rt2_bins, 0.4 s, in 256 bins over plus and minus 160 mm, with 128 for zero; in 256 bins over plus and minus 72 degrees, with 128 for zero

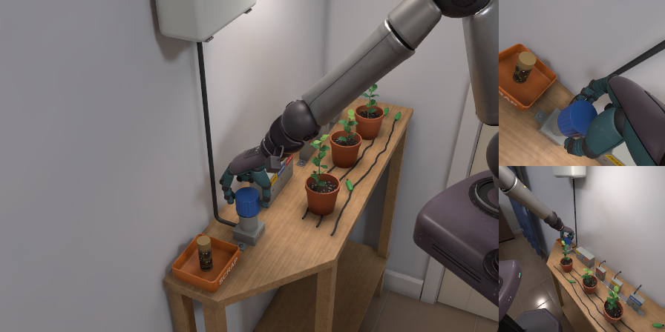R 406 385 109, 0 -1 -100, 78 62 -1, 59, tips 15 10 124, 24 83 126, 7 84 126, -10 40 66, -22 38 59. Camera -359 847 851, 69 -42 -59, -55 -84 -4

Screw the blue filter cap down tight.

0 128 128 127 128 128 168 99 128 128 128 128 128 128 128 128 128 128 128 128 128 128 128
